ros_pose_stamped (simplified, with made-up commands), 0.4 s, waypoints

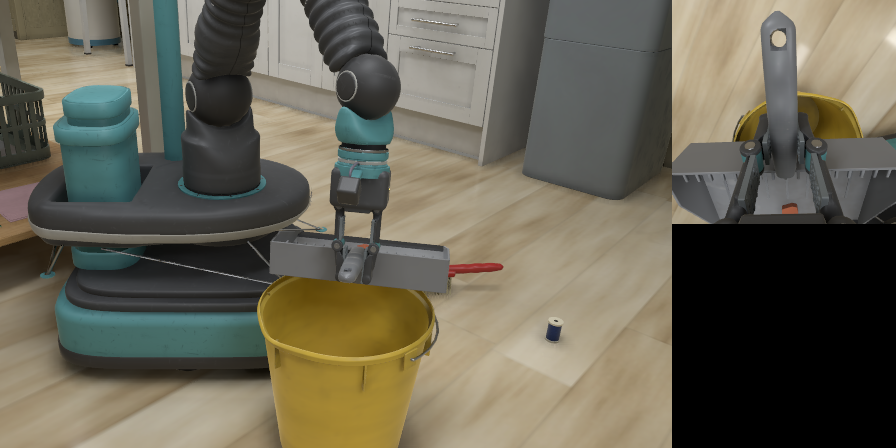R 284 -488 400, -4 -20 -98, -98 21 0, 20. Camera 205 -1216 798, 7 91 -42, 100 -6 4
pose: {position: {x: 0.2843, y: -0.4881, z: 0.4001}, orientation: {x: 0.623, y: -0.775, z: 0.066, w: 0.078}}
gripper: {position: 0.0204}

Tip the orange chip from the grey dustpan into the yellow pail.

pose: {position: {x: 0.2059, y: -0.5602, z: 0.3742}, orientation: {x: 0.553, y: -0.828, z: 0.055, w: 0.077}}
gripper: {position: 0.0006}
